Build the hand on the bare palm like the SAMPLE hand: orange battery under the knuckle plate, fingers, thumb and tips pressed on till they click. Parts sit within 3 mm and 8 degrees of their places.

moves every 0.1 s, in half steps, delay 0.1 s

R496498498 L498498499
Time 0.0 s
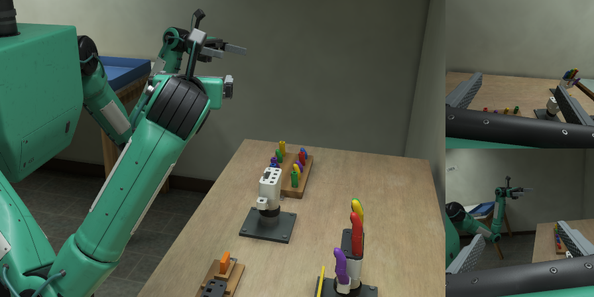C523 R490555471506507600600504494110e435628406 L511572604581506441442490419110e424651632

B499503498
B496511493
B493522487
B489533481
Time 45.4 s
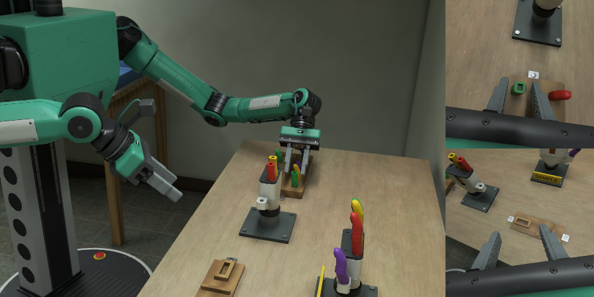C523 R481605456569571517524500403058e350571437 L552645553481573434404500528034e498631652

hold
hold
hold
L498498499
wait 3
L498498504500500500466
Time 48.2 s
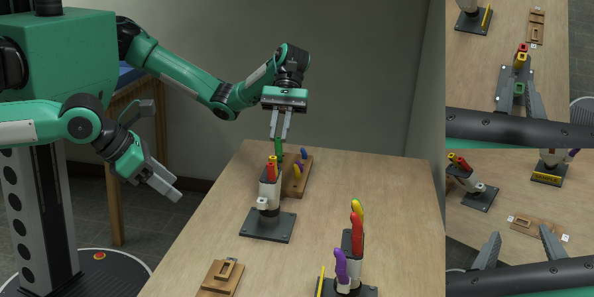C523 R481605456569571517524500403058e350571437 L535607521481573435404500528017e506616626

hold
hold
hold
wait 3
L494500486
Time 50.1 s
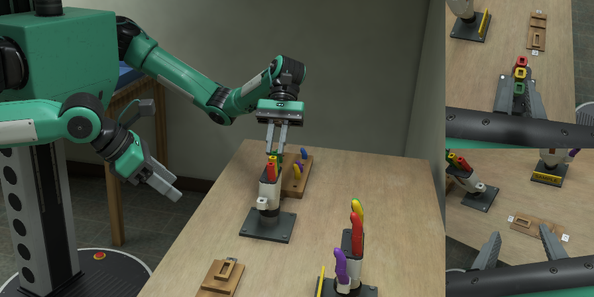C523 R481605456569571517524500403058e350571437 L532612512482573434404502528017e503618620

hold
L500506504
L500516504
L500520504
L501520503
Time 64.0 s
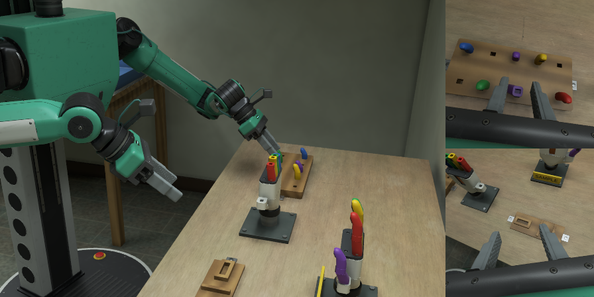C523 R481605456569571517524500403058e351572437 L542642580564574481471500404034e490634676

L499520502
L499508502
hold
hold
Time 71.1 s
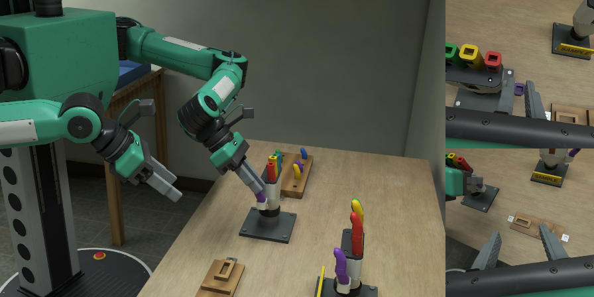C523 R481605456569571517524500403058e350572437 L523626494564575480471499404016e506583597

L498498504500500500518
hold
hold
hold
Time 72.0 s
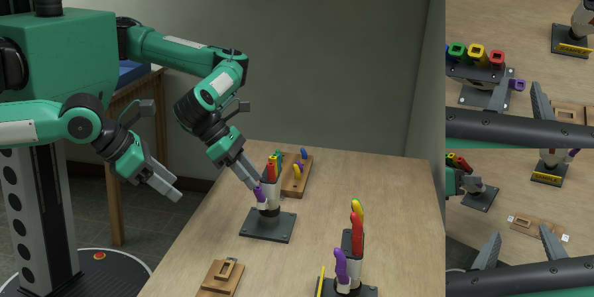C523 R481605456569570517524500403058e351572437 L520621497564574480471499404034e508581599

L488476591
L501490605501498503500
L515502608
L523508605
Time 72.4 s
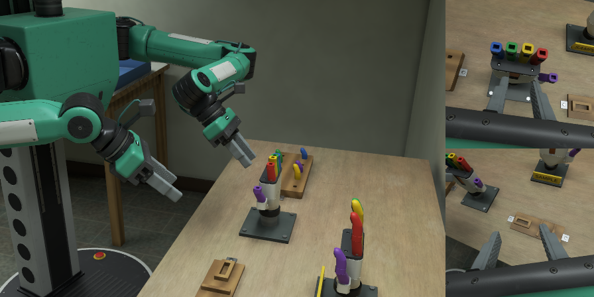C523 R481605456569570517524500403058e351572437 L520618518563575481472499404034e515581617

L536514598502500501500
L550520593
L559524588501500503500
L563526586e505502593
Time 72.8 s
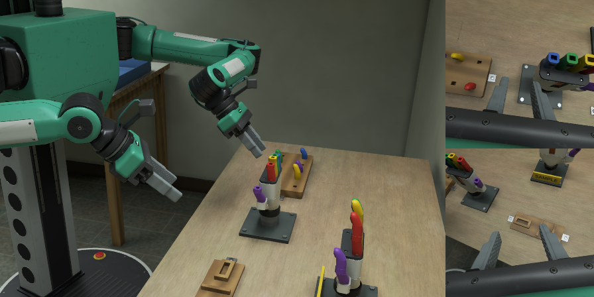C523 R481605456569570517524500403058e350572437 L530622537562576481472499404034e518583638

L561526585502500501500
L561524585502500501500
L561526585
L562524583
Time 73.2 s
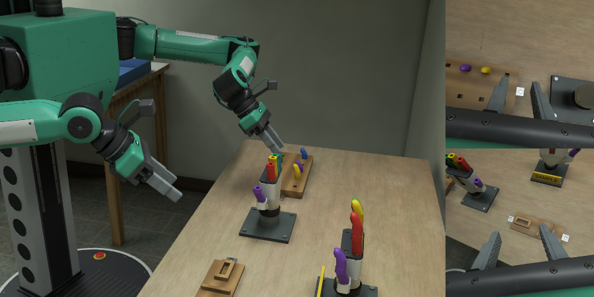C523 R481605456569571517524500403058e350572437 L544628555561577482472500404034e517583658

L562524583502500501500
L561526585e483498575
L554538577e483500561
L548556564499500502500
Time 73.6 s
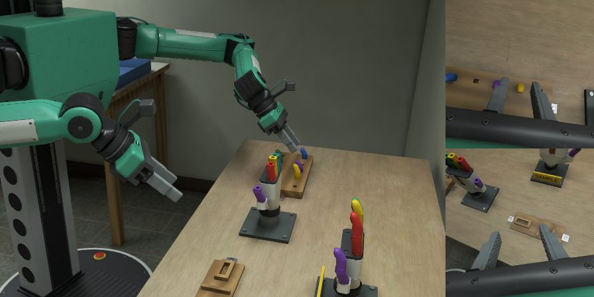C523 R481605456569571517524500403058e350572437 L558636574561577482471500404034e514584674

L530566541
L513566518
L501554503
L498536499
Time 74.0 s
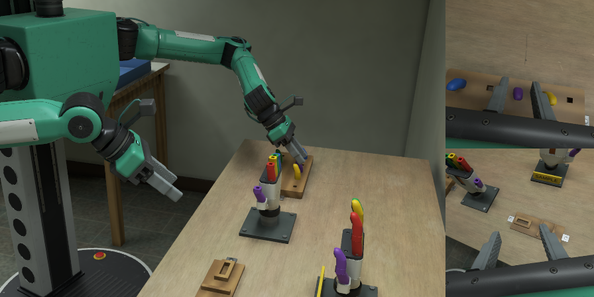C523 R482605456569571517524500403058e351572437 L562648577560578482471500404034e512589678

L499518502
hold
hold
hold
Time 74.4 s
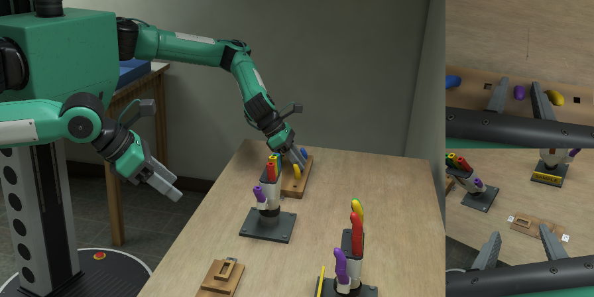C523 R481605456569571517524500403058e351572437 L561651577560578482471500404034e512590678

hold
L497498501
hold
L496498498
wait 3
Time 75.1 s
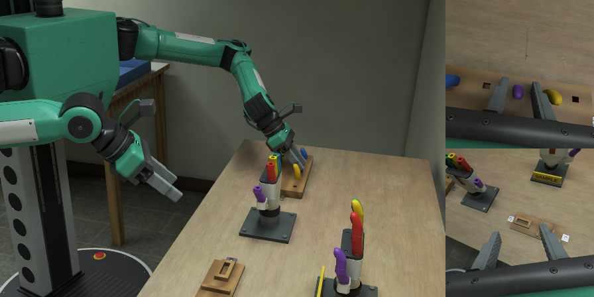C523 R481605456569571517524500403058e351572437 L561651577560578482471500404034e512590677

L499498502500500500466
hold
hold
hold
L499490502
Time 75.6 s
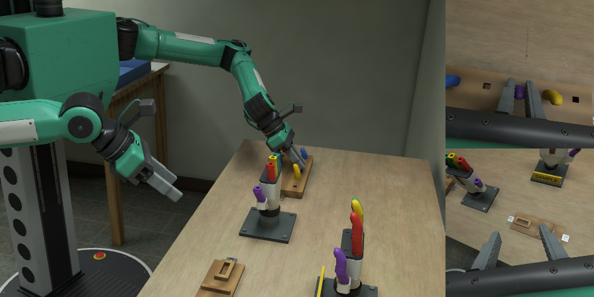C523 R481605456569571517524500403058e351572437 L561651577560578482471500404015e512590677

L497468501
L497440501e505472498
L494414499
L486402488
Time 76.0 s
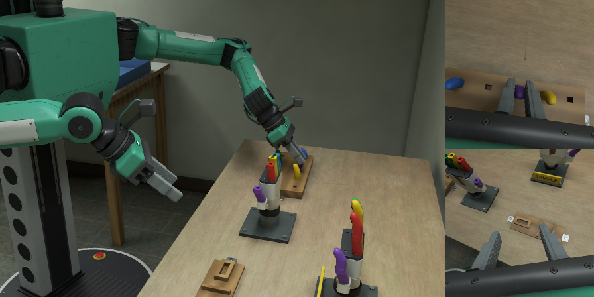C523 R482605456569571517524500403058e351572437 L561642577560578482471500404015e512585678

L468408467
L451424447
L436448432e521482434
L429468426
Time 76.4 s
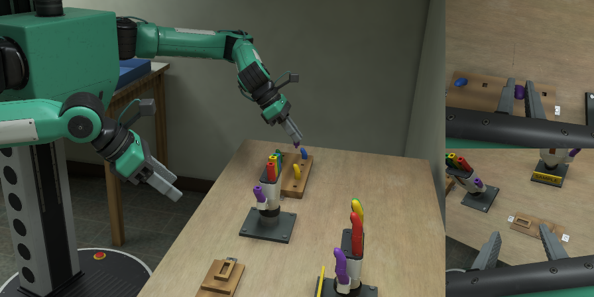C523 R481605456569571517524500403058e351572437 L551624567560578482471500404015e516580670

L426474422
L426476422
L424476421
L425476424e506492404
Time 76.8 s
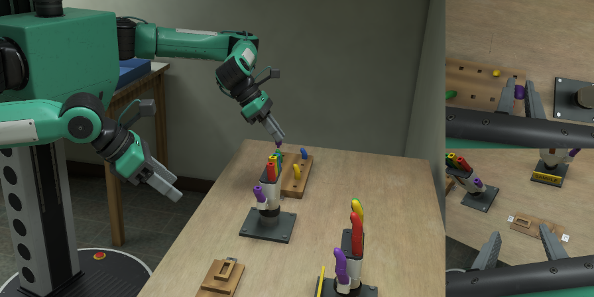C523 R481605456569571517524500403058e351572437 L537619552560578482471500404015e519580651

L426478422e501490401
L433480417e496494398
L446484410e489492392
L459492403
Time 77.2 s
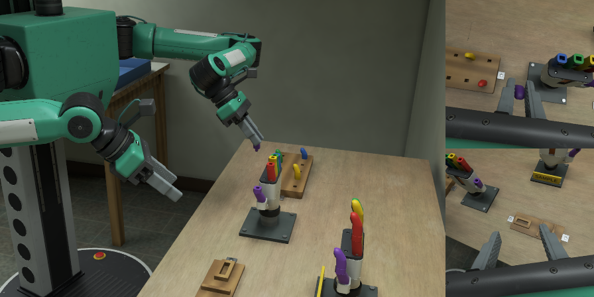C523 R481605456569571517524500403058e350572437 L522615534560578482471500404015e518577629

L471496396
L481500395
L485502397
L486502407
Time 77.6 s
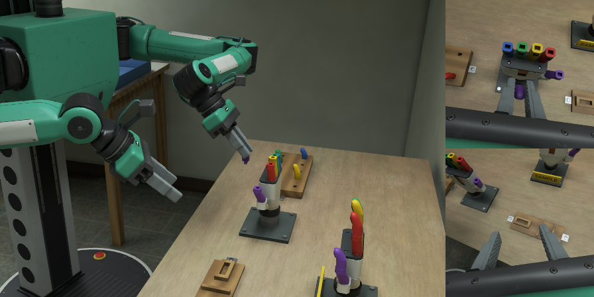C523 R481605456569571517524500403058e351572437 L517615511560578483472501404015e511577606

L489500424
L493498449
L498498478
hold
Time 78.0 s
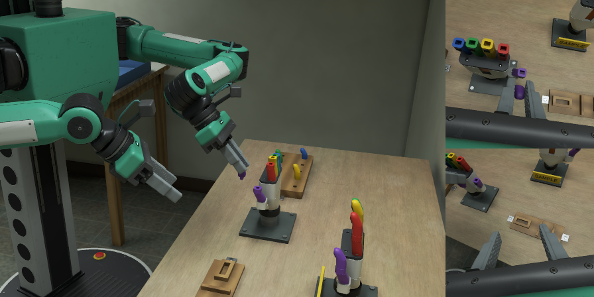C523 R481605456569571517524500403058e351572437 L514615496560578482472500404015e506577596

hold
hold
hold
hold
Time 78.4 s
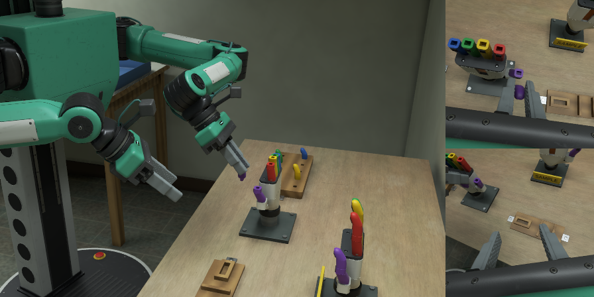C523 R481605456569571517524500403058e351572437 L515615496560578482471500404015e506577596

L500496504
L502496505
hold
hold
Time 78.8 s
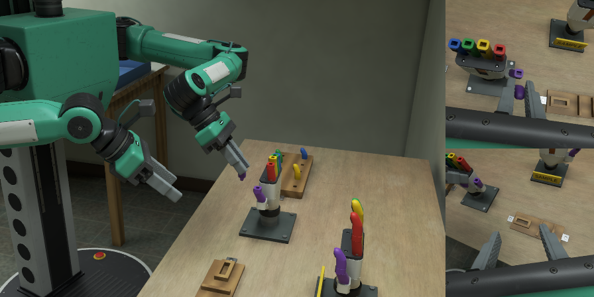C523 R481605456569571517524500403058e351572437 L515615496560578482471500404015e506577596

L517500498497500501500
L535502494495500502500
L540506494495500502500
L532506495495500502500
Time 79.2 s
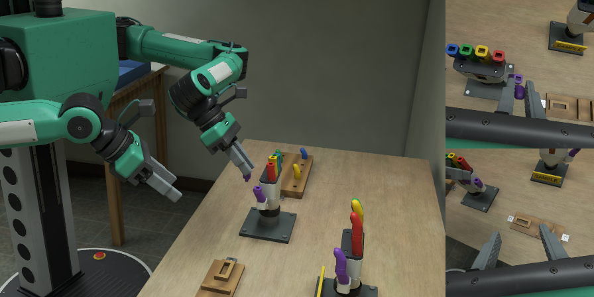C523 R481605456569571517524500403058e351572437 L520616495560578480471498404015e507578597

L520506497
L509506500498500499500
L501508503
L498508504
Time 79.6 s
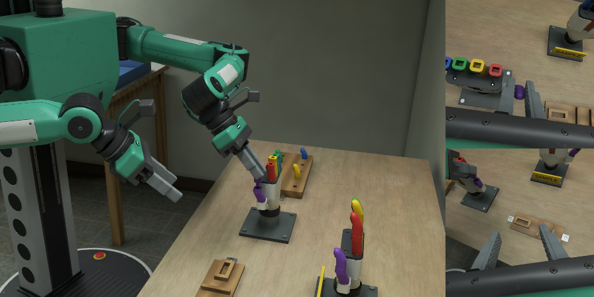C523 R481605456569571517524500403058e351572437 L524618494560578479472496404015e507579597

L498508504
L499508502
hold
hold
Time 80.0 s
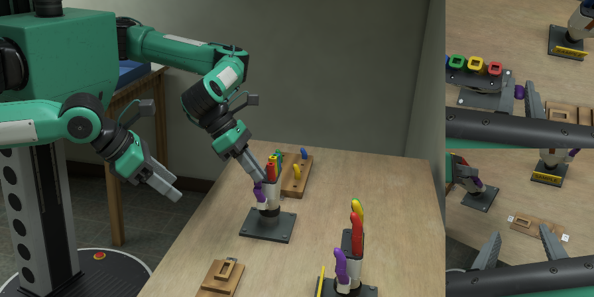C523 R481605456569570517524500403058e351572437 L524619494560577479471496404015e507580598

hold
L501510503
L499518502
L499522502
L501526503
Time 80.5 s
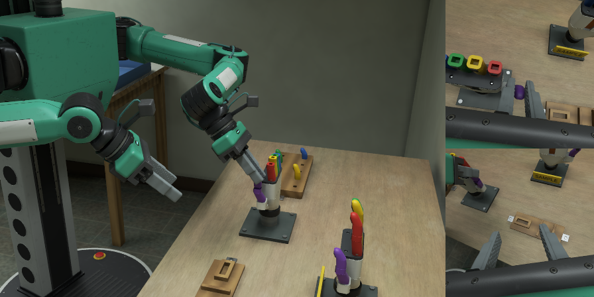C523 R481605456569570517524500403058e351572437 L523620494560577479472496404015e507580597

L501524503
L501526503
L501528503
hold
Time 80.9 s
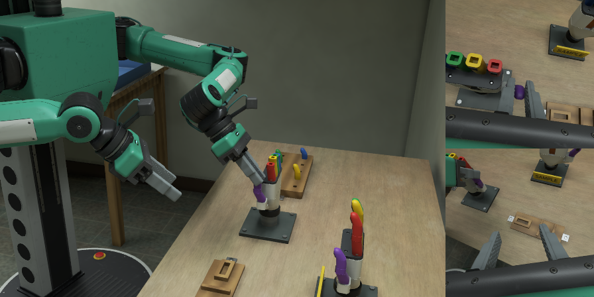C523 R481605456569570517524500403058e351572437 L523621494561576478471496404015e507581597

hold
L501520503
L501514503
L501504503
L501496503
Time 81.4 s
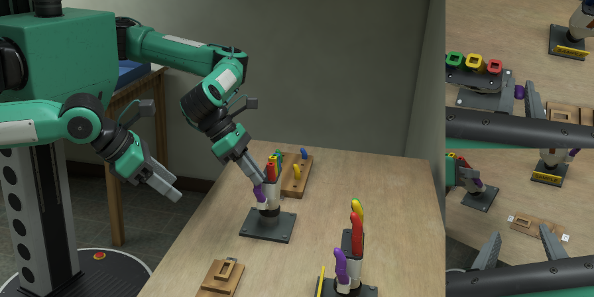C523 R481605456569571517524500403058e351572437 L524621494560577479471496404015e507581597

L499494502
hold
hold
hold
L498498504
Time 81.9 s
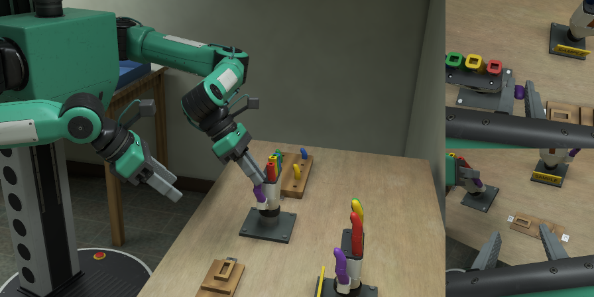C523 R481605456569571517524500403058e351572437 L524621494559578479472496404015e507580597

hold
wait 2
L498498504500500500519
hold
hold
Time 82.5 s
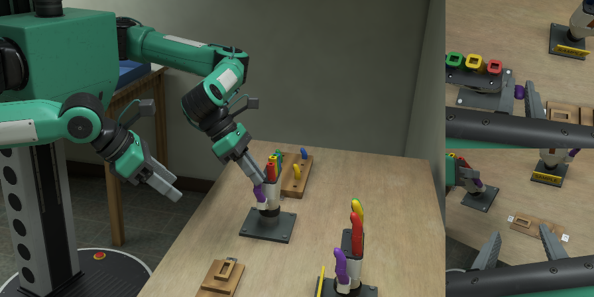C523 R481605456569571517524500403058e350572437 L523621494560577479471496404031e507580597

hold
L499496502
L493484505
L482466508
L476454524501506498500
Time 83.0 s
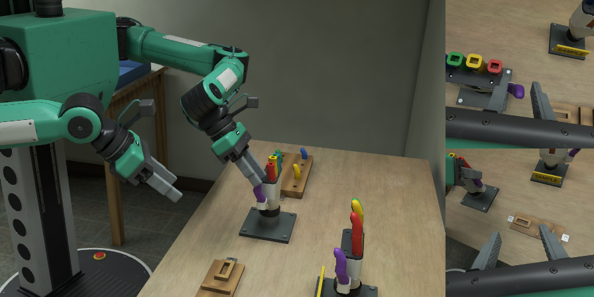C523 R481605456569571517524500403058e351572437 L522619494560578479471496404034e507579598

L474452540502516496500
L484466555504530493500
L497482564506544489500
L504494573508550486500
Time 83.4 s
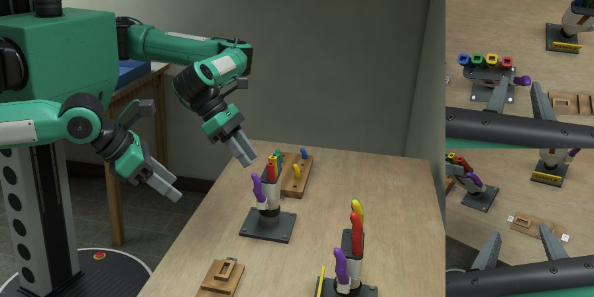C523 R481605456569570517524500403058e351572437 L518611505558575468452500412034e513575611

L504498577508552486500
L503504579509552487500
L507512581509552487500
L511524576509552487500
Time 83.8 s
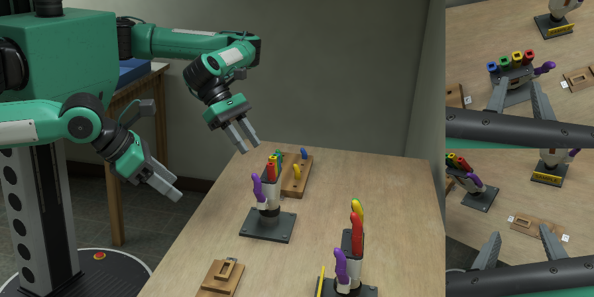C523 R481605456569570517524500403058e350572437 L519611519552572454426511434034e519575637

L515534574508552486500e500506620
L518540573508552486500e492500616
L520544574508552486500
L519548576509552487500
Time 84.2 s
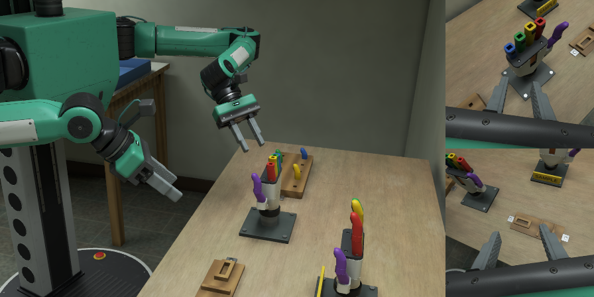C523 R481605456569571517524500403058e350572437 L523619535538570440408523468034e518575663

L519548576509552487500
L519548576509554487500
L517546575508552486500
L514538562506544489500e481484553
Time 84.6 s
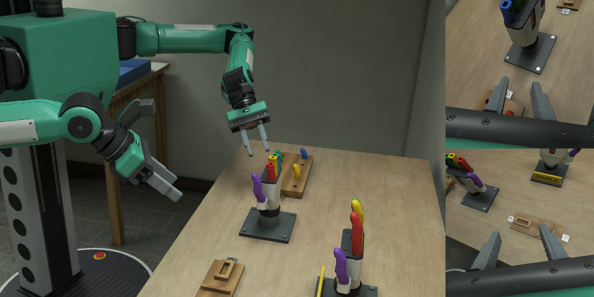C523 R481605456569571517524500403058e350572437 L527630551520571432406533506034e512574682

L509528548505534491500
L506514528503520495500
hold
hold
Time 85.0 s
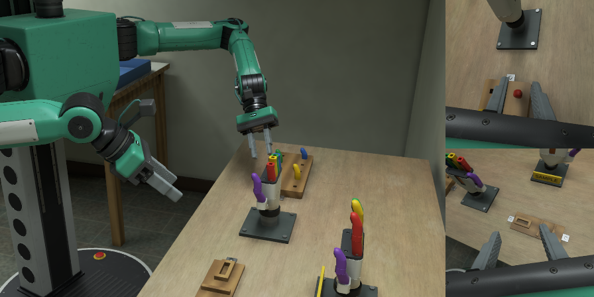C523 R481605456569571517524500403058e351572437 L529635559510571431411538526034e510573687

hold
hold
hold
L497500501
hold
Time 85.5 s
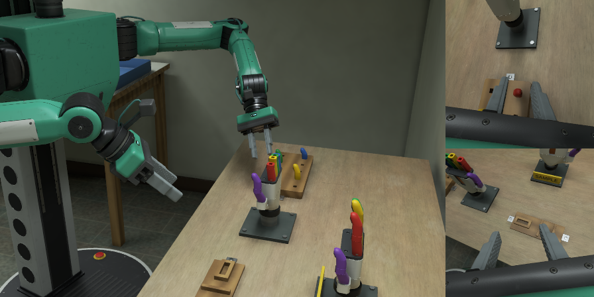C523 R481605456569571517524500403058e351572437 L529635559510572431411537526034e510573687

L497500501
hold
L497498501
L497500501
L504516500501500498500
L513538498
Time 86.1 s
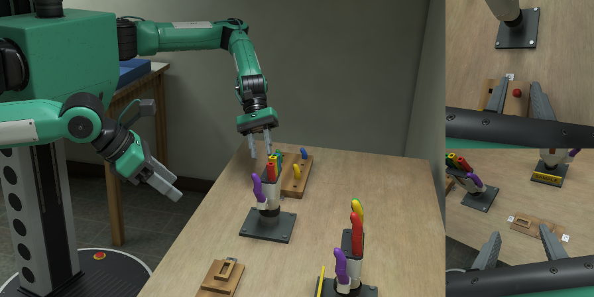C523 R481605456569571517524500403058e351572437 L530637559510572431411538526034e510574686

L515550497502500501500
L515550497
L514540499
L510530498e506506485
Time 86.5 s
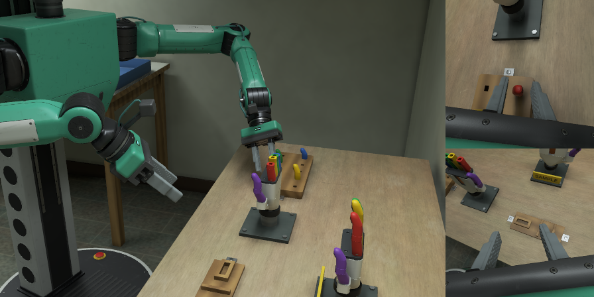C523 R482605456569571517524500403058e351572437 L533647558510573432411537526034e511578683

L504514500e504504488
Le502500496
hold
hold
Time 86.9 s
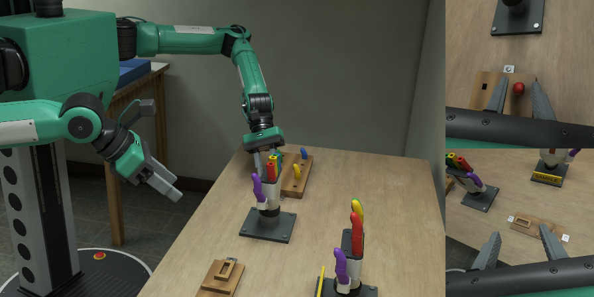C523 R481605456569571517524500403058e351572437 L534649558510572432411537526034e512578682

hold
hold
L497498501500500500466
hold
hold
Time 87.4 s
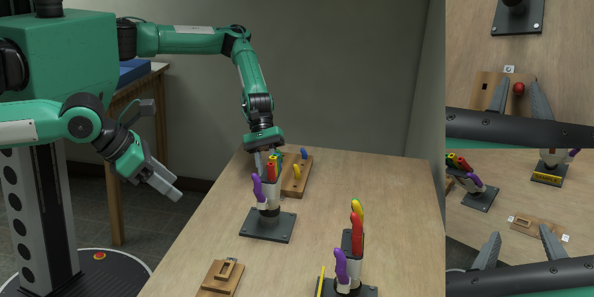C523 R481605456569571517524500403058e351572437 L534649558510572432411537526015e512578682

L497500501
L497492501
L497470501
L498440499
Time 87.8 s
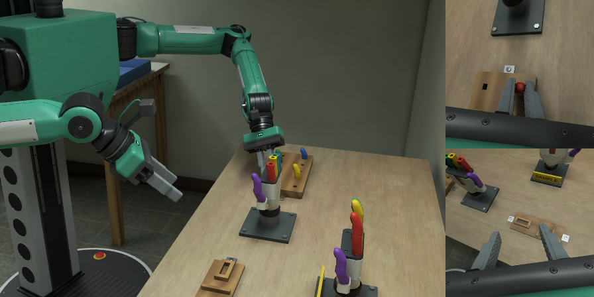C523 R482605456569571517524500403058e351572437 L534647558510572432411537526014e512577683

L498414499
L498402490
Re504502500 L500398475e506460485
L502402458e513456466
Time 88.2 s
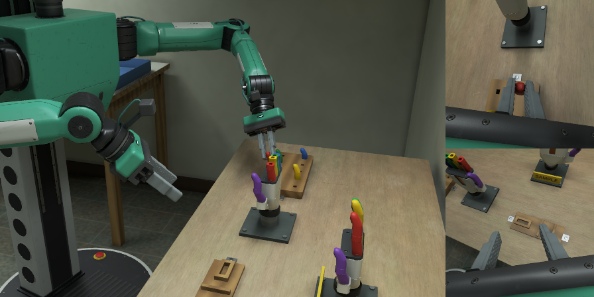C523 R481605456569571517524500403058e351572437 L534630556510573432411537526014e512570683

L504410441
L504420429498500499500
L505422423
L502428420
